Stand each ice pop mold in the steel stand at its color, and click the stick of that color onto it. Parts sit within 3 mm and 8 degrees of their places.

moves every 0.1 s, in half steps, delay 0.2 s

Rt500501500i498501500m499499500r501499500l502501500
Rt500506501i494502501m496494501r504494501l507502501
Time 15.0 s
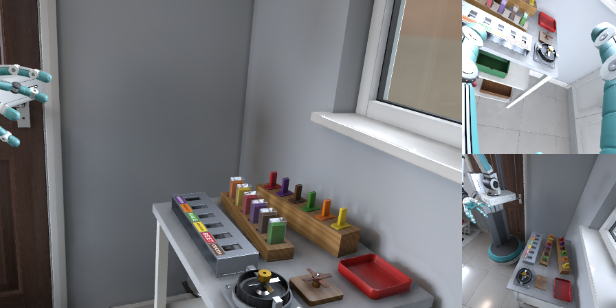C517 R402550446586549510497526403158t500410647i585472647m553573647r447573647l415472647e338433493

Rt500529507i494502501m486481506r514481506l523507506
Rt500538507i493502501m486481505r514481505l523507505
Rt500538505i493502501m486481504r514481504l523508504
Rt500533499i493502500m486481501r514481501l523508501
Rt500523497i493502500m486481500r514481500l523508500
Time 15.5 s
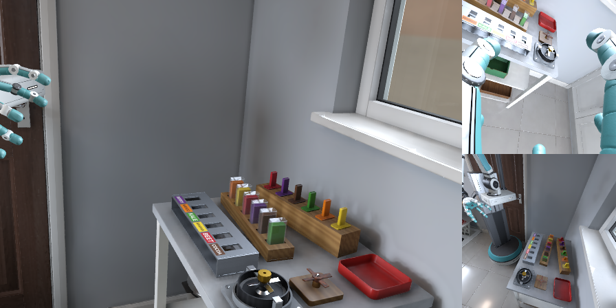C517 R402550446586549510497526403116t500440654i578475648m541556652r459556652l435478652e338433493

Rt500517496i493502500m486481498r514481498l522507498
Rt500513494i493502499m487483496r513483496l522507496
Ri493502499m491487496r509487496l522507494
Ri494502499m494491496r506491496l521507493
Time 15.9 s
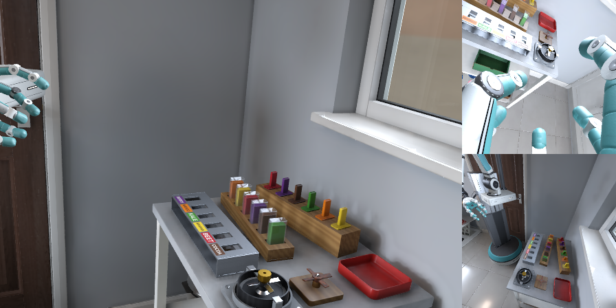C517 R402550446586549510497526403062t500469651i570477648m525535651r475535651l460487651e338433493

Rt500501499l520506491
Rl519506490
Rl518506488
Rm499499500r501499500l517506487 B503497500
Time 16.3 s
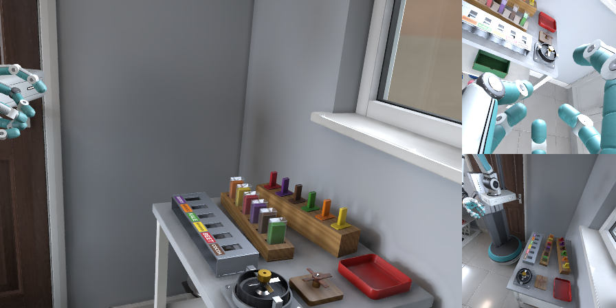C517 R402550446586549510497526403040t500476647i563479647m518524647r482524647l485495643e338433493

Rl516505486 B510490500
R502500498l515505485 B520481500
Rl513504484 B530472500
Rl512504483 B538465500
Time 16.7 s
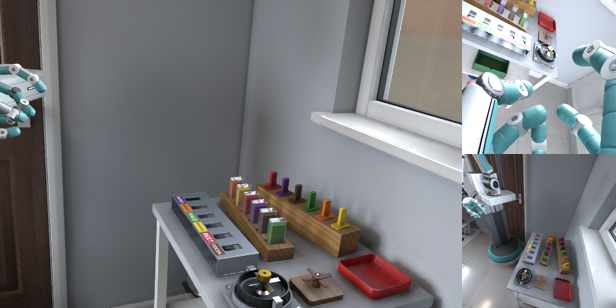C517 R403549445587549510497525403038t500476647i563479647m517523647r483523647l504501628e342433489

Rl511503482 B543459500
Rl507502485 B545457500
Rl504501488 B545457500
Rl501501491 B542460500
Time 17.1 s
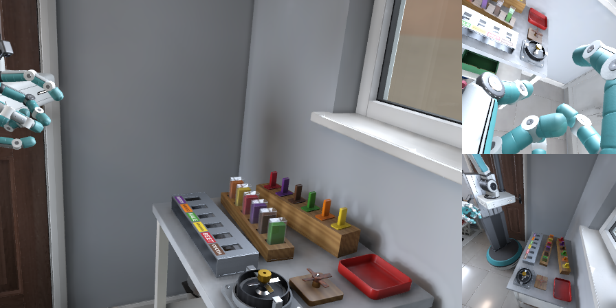C517 R420550427586549510497526403038t500476646i563479647m517523647r483523647l519506609e358433471

Rl500500492 B538464500
Rl499500493 B531471500
B522479500
B511489500
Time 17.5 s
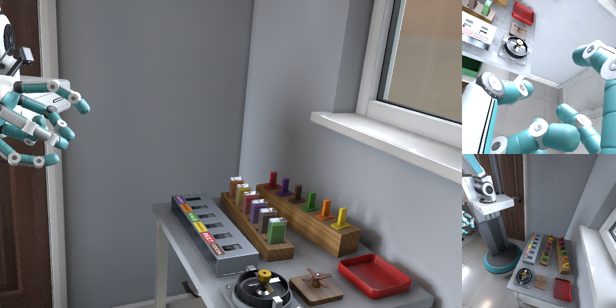C517 R436550409586549510497526403038t500476646i563479647m517523647r483523647l521507597e373433454

hold
hold
hold
hold
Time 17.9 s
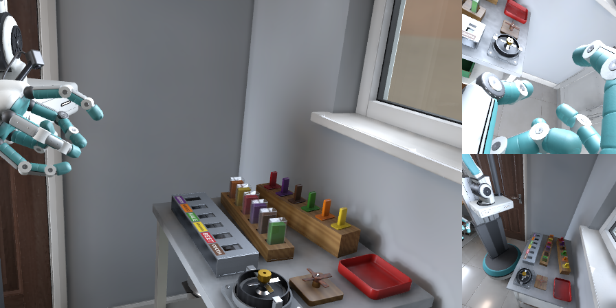C517 R440550405586549510497526403038t500476646i563479647m517523647r483523647l520507593e376432452

hold
hold
hold
hold
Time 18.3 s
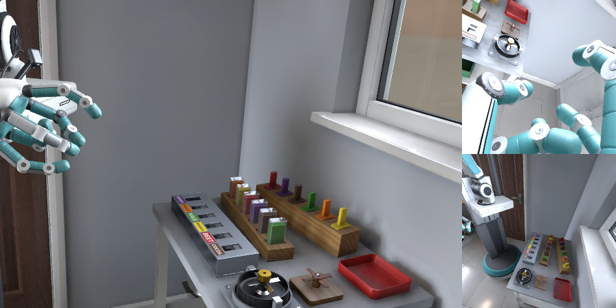C517 R440550405586549510497526403038t500476646i563479647m517523647r483523647l520507593e376433452

R507500509502496502500
R517500517505492506500
R532502531509486511500
R543504542513480515500
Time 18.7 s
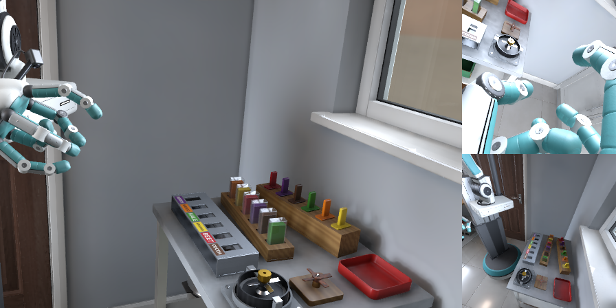C517 R441550407585551513499527404038t500476646i563479647m517523647r483523647l520507593e377432452

R550504552514476521500
R551504558514474525500
R551502560510474527500
R551502562508476527500
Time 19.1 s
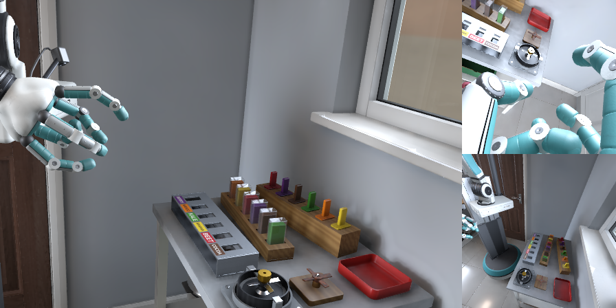C517 R449551416575559529508536407038t500476646i563479647m517523647r483523647l520507593e381432454

R551500564504478528500
R551500564502478528500
R551498568498478530500
R552496571494480530500
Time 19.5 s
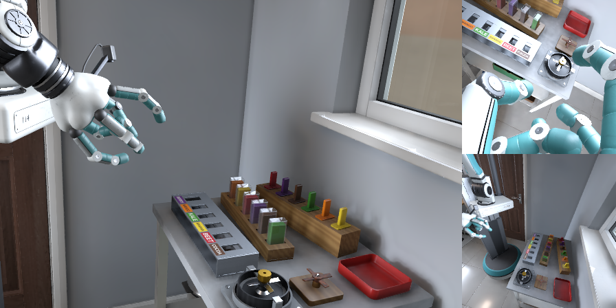C517 R460552430555571544516542411038t500476646i563479647m517523647r483523647l520507593e386432458

R558490577488482529500
R561486583482484527500
R563480587478486522500
R561476589477490516500
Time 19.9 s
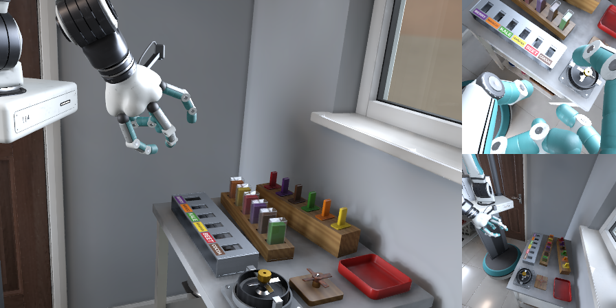C517 R471551446531584545519540411038t500476646i563479647m517523647r483523647l520507593e390432464

R559472589477492510500
R557468591480494504500
R553466591480494498500
R549464592482496495500
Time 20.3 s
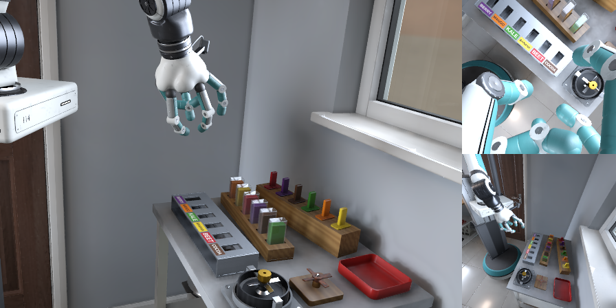C517 R485547464518593531523526406038t500476646i563479647m517523647r483523647l520507593e392432470

R544460594485496493500
R538458593487498491500
R532458595489498487500
R528458595491498485500
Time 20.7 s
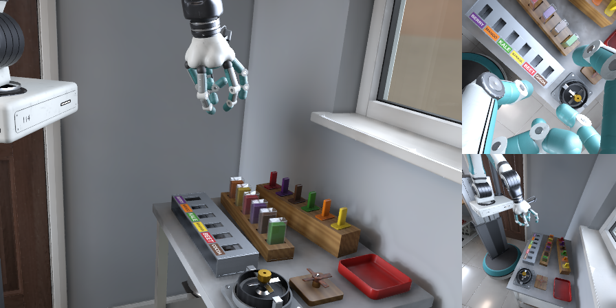C517 R495539484521596518527512404038t500476646i563479647m517523647r483523647l520507593e392431476

R524456596493498485500
R520456596495498486500
R514454597497498484500
R508454597499496484500
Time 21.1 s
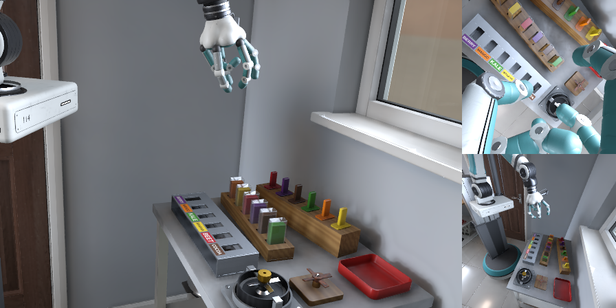C517 R502531505530595512529503404038t500476646i563479647m517523647r483523647l520507593e391431480

R504452597501496482500
R500452596503498482500
R496452596505498484500
R492452596505496484500
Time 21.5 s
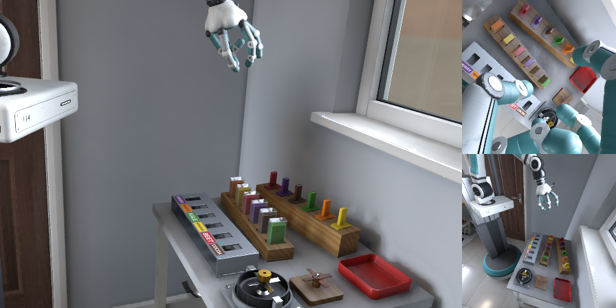C517 R504521526541590511531498405038t500476646i563479647m517523647r483523647l520507593e389431483

R486454591507496485500
R483456583509496487500
R485466561507496491500
R489478537504498494500
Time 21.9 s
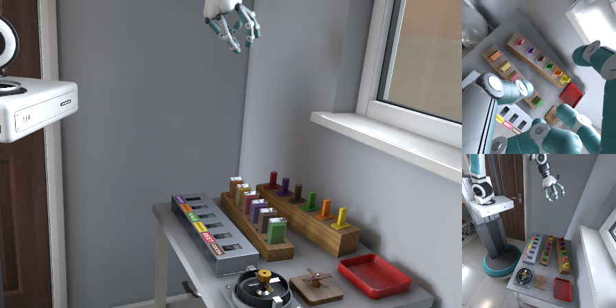C517 R503510549551584517533499405038t500476646i563479647m517523647r483523647l520507593e387431485

R495488516
hold
hold
hold
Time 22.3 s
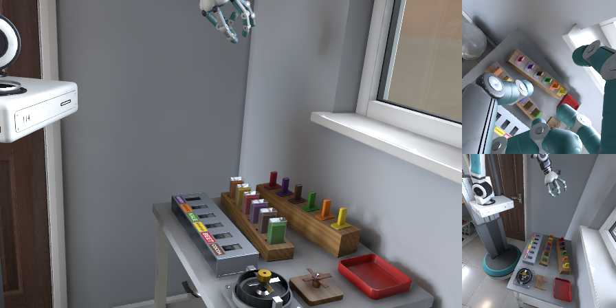C517 R502507555553583518533500406038t500476646i563479647m517523647r483523647l520507593e387431486

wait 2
R496498496
hold
R496496496
hold
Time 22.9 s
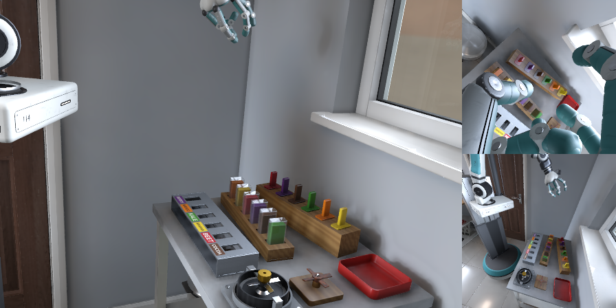C517 R502507554553583519533500406038t500476646i563479647m517523647r483523647l520507593e387431486

hold
hold
R498502498
R498510498e500512500
R498518498e500522500
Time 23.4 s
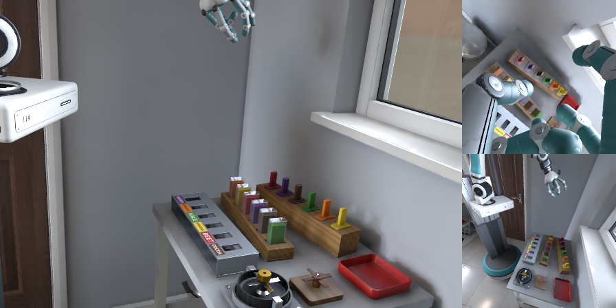C517 R501507554553583519533500406038t500476646i563479647m517523647r483523647l520507593e387431486

R496526498e498532500
R496532498e498536500
R498540496e500542500
R498546498e502544502
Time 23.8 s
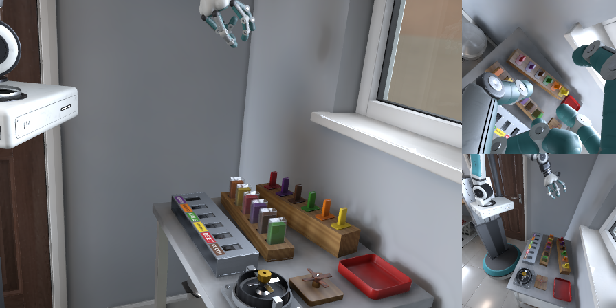C517 R501512554553583519533500406038t500476646i563479647m517523647r483523647l520507593e387437486

R498552498e502544502
R498550498e502542502
R498542496e500542500
R496538498e500542500
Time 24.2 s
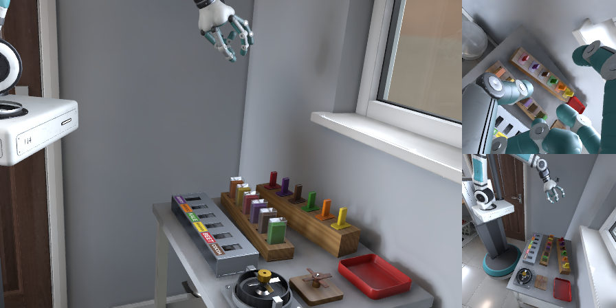C517 R501523554553583519533500406038t500476646i563479647m517523647r483523647l520507593e387446486

R496536498e500542500
R498538498e500542500
R498542498e500542500
R498540498e500542500
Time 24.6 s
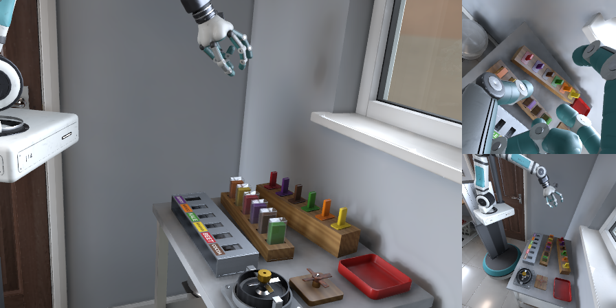C517 R501532554553583519533500406038t500476646i563479647m517523647r483523647l520507593e387455486

R498540498e500542500
R498540498e500542500
R498540498e500542500
R498540498e500542500
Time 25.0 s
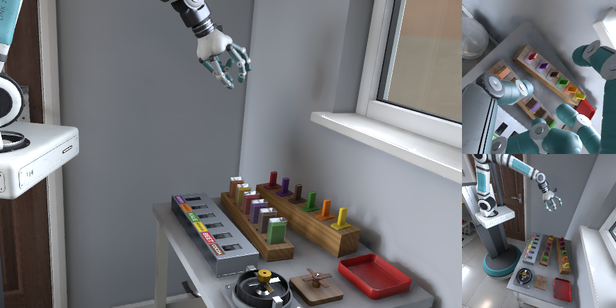C517 R501541554553583519533500406038t500476646i563479647m517523647r483523647l520507593e387464486

R498540498e500542500
R498538498e500542500
R498540498e500542500
R498538498e500542500
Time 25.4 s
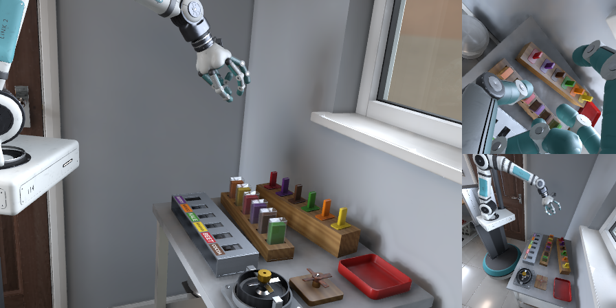C517 R501550554553583519533500406038t500476646i563479647m517523647r483523647l520507593e387473486

R498540498e500542500
R498538498e498542500
R496542498e500542500
R498538498e498542500
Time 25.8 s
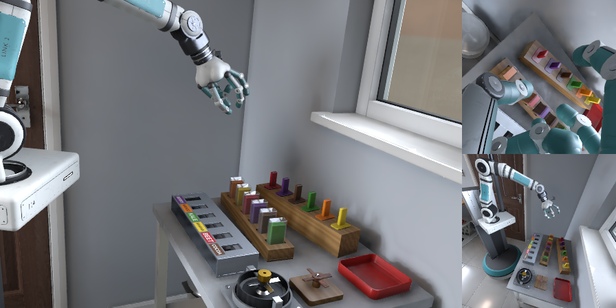C517 R501559554553583519533500406038t500476646i563479647m517523647r483523647l520507593e387482486

R498538498e500542500
R498540498e500542500
R498540498e500542500
R498540498e500542500
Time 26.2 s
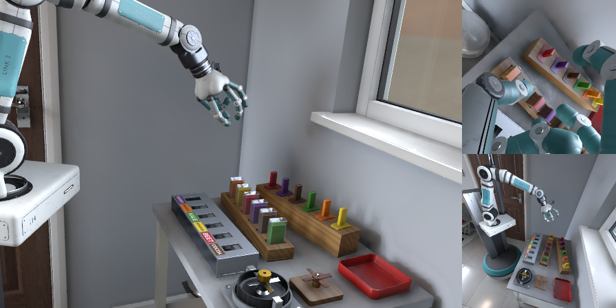C517 R501568554553583519533500406038t500476646i563479647m517523647r483523647l520507593e387491486

R498538498e500542500
R498538498e500542500
R498534498e498542500
R498530498e498542498
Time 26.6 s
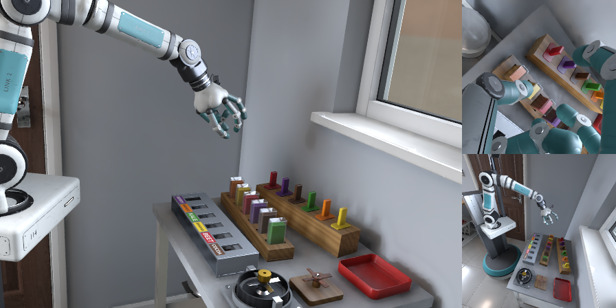C517 R501577554553583519533500406038t500476646i563479647m517523647r483523647l520507593e387500486

R498520498e498532500
R498512498e498518500
hold
hold
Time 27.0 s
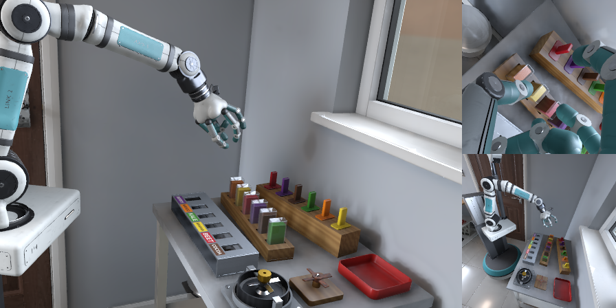C517 R501583554553583519533500406038t500476646i563479647m517523647r483523647l520507593e387507486

hold
R508508503
R521518508
R537540513500500502500
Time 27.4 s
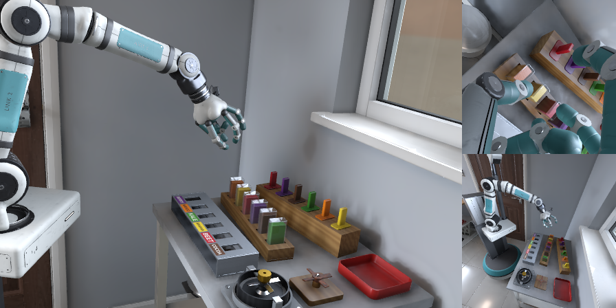C517 R501583554553583519533500406038t500476646i563479647m517523647r483523647l520507593e387507486

R543562516
R535580511500500502500
R520584506
R506564500
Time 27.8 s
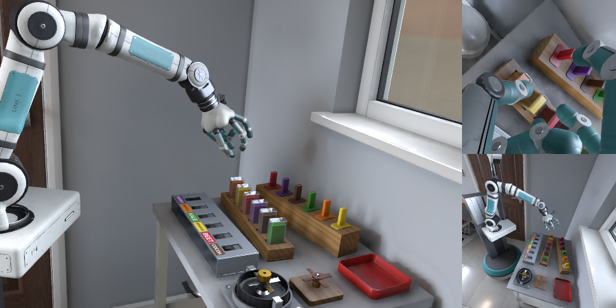C517 R509593557552583518533500406038t500476646i563479647m517523647r483523647l520507593e397510492

R498540500
R496516498
R498504498
hold
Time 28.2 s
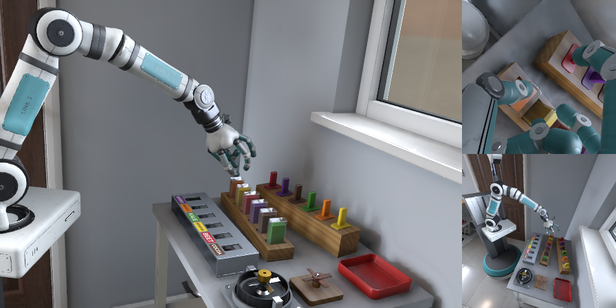C517 R511606558552584518533500406038t500476646i563479647m517523647r483523647l520507593e401512495

hold
R496506500
R496516500498500500500
R496532500
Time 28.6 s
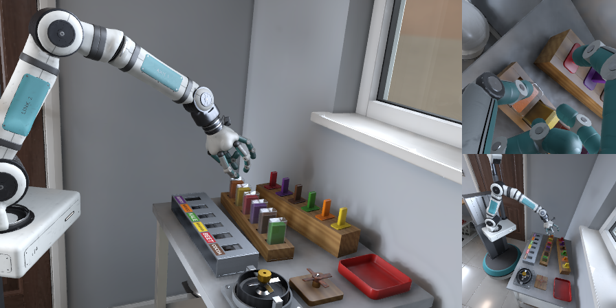C517 R511607558552584519533500406038t500476646i563479647m517523647r483523647l520507593e401512495

R498540500
R498538498
R498528498
R498514498
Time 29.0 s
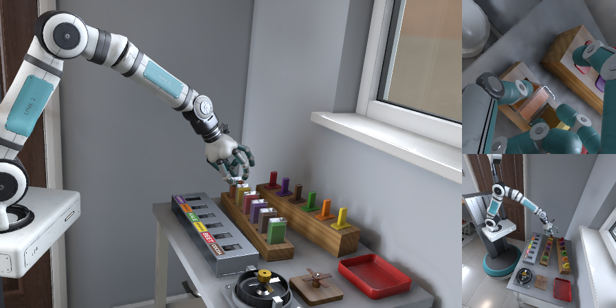C517 R511615558552584518533499406038t500476646i563479647m517523647r483523647l520507593e404514497

hold
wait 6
Rt500506501m498497501r502497501
hold
Rt500507500
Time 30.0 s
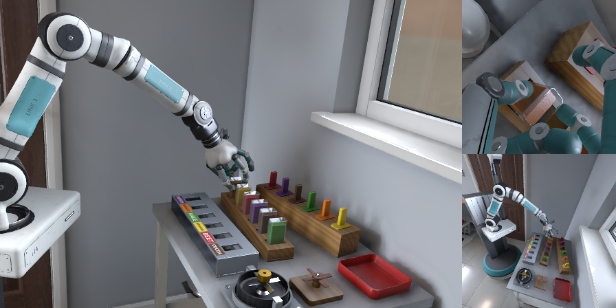C517 R511617558552584518533499406038t500476646i563479647m517523647r483523647l520507593e404514497

Rm496495499r504495499
hold
Rt500504499m496494498r504495498
Rt500506498m496494498r504494498
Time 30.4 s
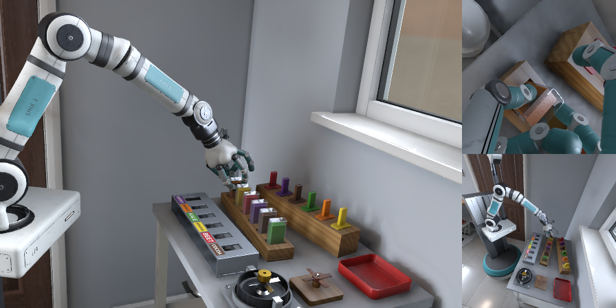C517 R511617558552584518533499406028t500482647i563479647m514520648r486520648l520507593e404514497

Rt500508497m495493497r504493497
Rt500509495m495492496r505492496
Rt500510494
Rt500511493
hold
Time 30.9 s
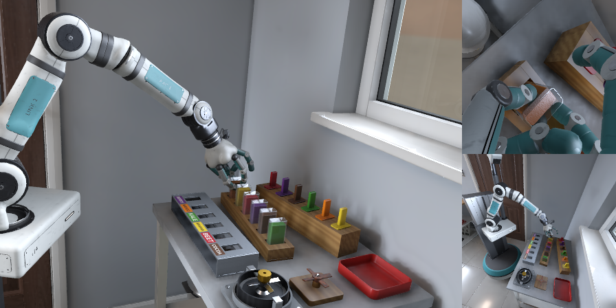C517 R511616558552584518533499406025t500482648i563479647m513518648r487518647l520507593e404514497

R498494500
R498484500
R498468498
R498444496
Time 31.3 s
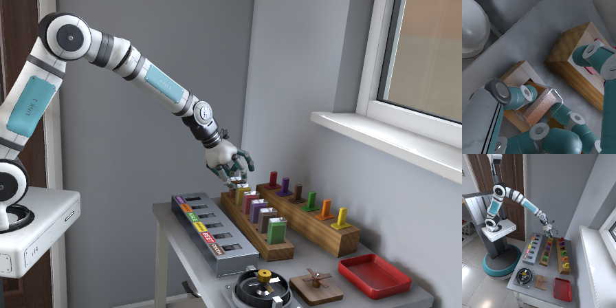C517 R511616558552584518533499406025t500483646i563479647m512518648r488518647l520507593e404514497

R497422494
R485410485
R474410470
R460428449498498500500
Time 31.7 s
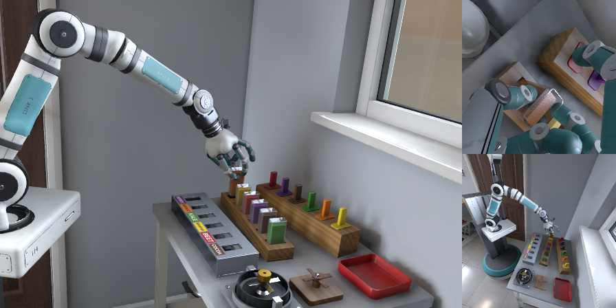C517 R511604558552584518533499406025t500483646i563479647m512518648r488518647l520507593e398511493

R445450431498496500500
R438474423
R436492420498498500500
R436508420498496500500
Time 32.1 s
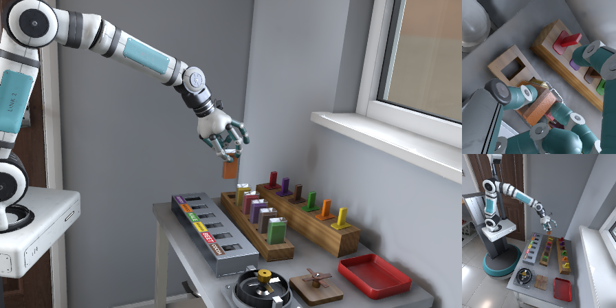C517 R501590546552584518535499406025t500483646i563479647m512518648r488518647l520507593e384506483

R438520423498496500500
R447536433498498500500
R460550451
R478546472
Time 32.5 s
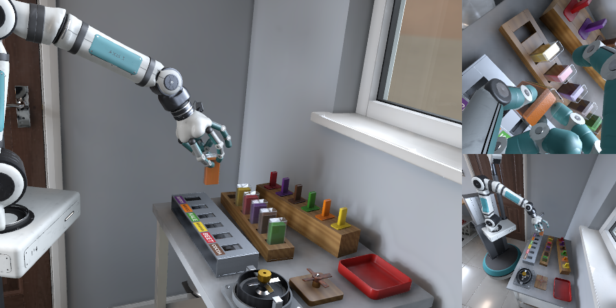C517 R488593530552583519537497407025t500483646i563479647m512518648r488518647l520507593e370505475

R491534487
R498516496
hold
hold
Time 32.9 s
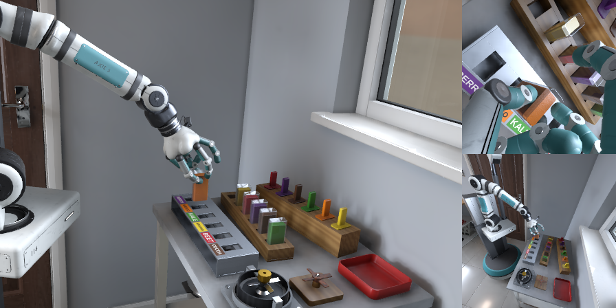C517 R484602525552584518538497407025t500483646i563479647m512518648r488518647l520507593e369505474

hold
R500500498
R500504496498498500500
R498510496
R498514498
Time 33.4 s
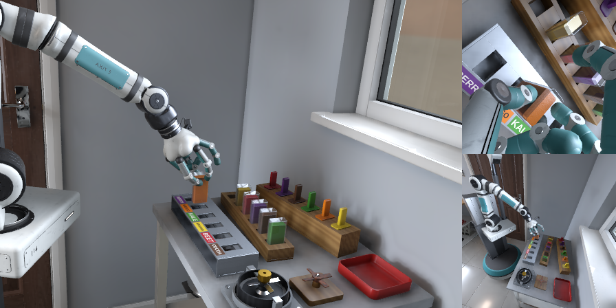C517 R485602525552584518538497407025t500483646i563479647m512518648r488518647l520507593e370505475

R498518498
R498522498
R498534498
R500542498
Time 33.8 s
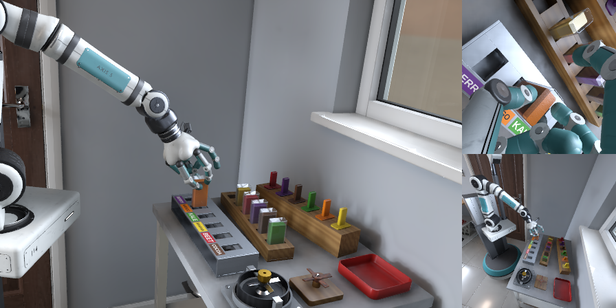C517 R484606525552584518538496408025t500483646i563479647m512518648r488518647l520507593e372505475

R500542498
R498532498502500498500
R498516498
hold
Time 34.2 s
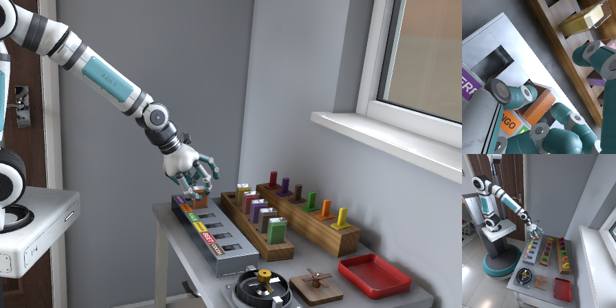C517 R485615525552584518538496408025t500483646i563479647m512518648r488518647l520507593e376505478

hold
Rt500493500m503504500r497504500
Rt500495499m502503500r498503500
Rt500495499m502503500r498503500
Rt500495500m503503500r497503500
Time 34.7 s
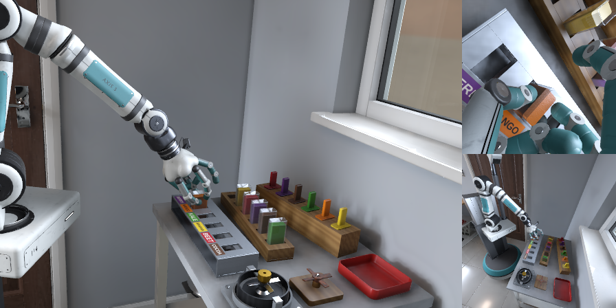C517 R485616525552583518538497408028t500480646i563479647m513519647r487519647l520507593e377505478

Rt500497501
hold
Rt500500501
hold
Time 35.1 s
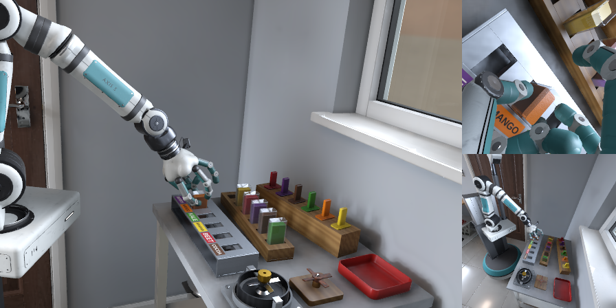C517 R485616525552583518538497408038t500475647i563479647m516523647r484523647l520507593e376505478

Rm500500499
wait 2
R498484500
R500466500
R504440502
R515426507
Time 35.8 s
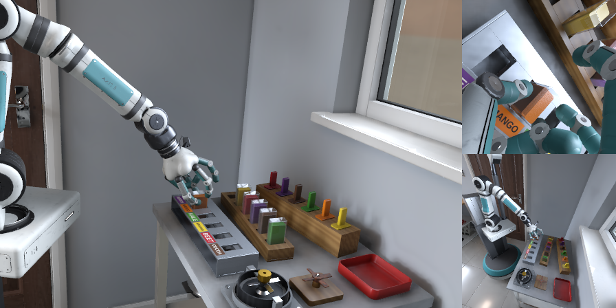C517 R485613525552583518538497408038t500475647i563479647m516522646r483523647l520507593e375505477

R544440526502502500500
R575470544502504502500
R592492556502506502500
R594500558502504500500
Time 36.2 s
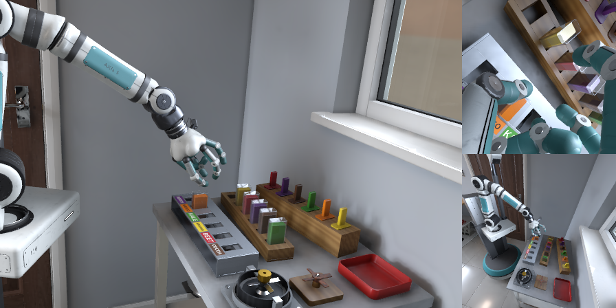C517 R493602530552584518537498407038t500475647i563479647m516523646r483523647l520507593e378505479

R588506553504504500500
R578512547
R552516532502502498500
R525518516
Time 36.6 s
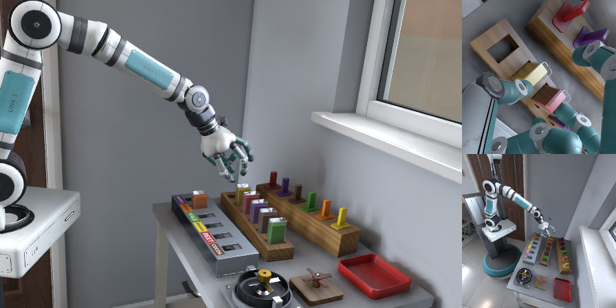C517 R512603542551584518534499406038t500475647i563479647m516523646r483523647l520507593e397510488

R506510502
R500502498
hold
hold
